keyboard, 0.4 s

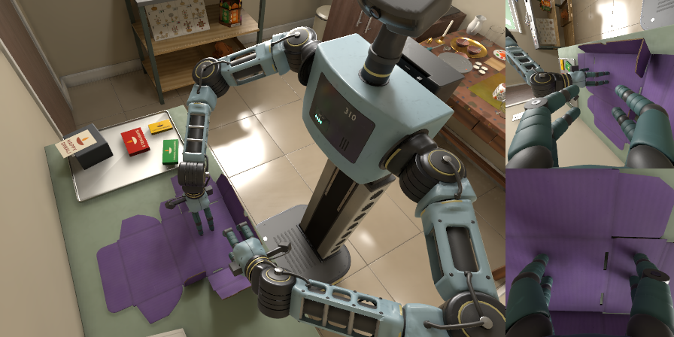R -117 908 474, 0 100 -1, -47 1 88, 112, tips 19 -65 131, 19 69 130, -19 69 130, -19 -66 131. L 6 712 303, -35 62 71, 27 79 -55, 49, tips 19 43 131, 19 -22 131, -19 -22 131, -19 42 132. Base. Camera 1723, 5 81 59, 100 -7 0

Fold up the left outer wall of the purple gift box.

R> x9 L> x17 thumb 0 -15 -1 ring 0 -13 0
